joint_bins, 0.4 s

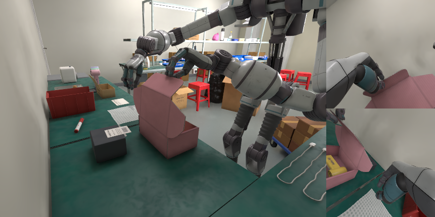R joints 61 58 -63 100 57 -41 15, 732 -270 186, 13 6 -99, 87 47 15, 13, tips 22 41 153, 30 75 155, 6 75 154. L joints 27 19 -45 119 -49 -61 63, 672 7 287, 80 4 -59, -59 -4 -80, 5, tips 21 -46 153, 29 -71 154, 5 -72 155. Torso joints 548. Camera 1019 537 402, -47 -80 -38, -87 50 1

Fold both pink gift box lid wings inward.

128 128 128 128 128 128 128 28 128 128 128 128 128 128 128 128 128 151 161 147 143 225 120 91 32 128 130 128 128 127 128 129 127 127 128
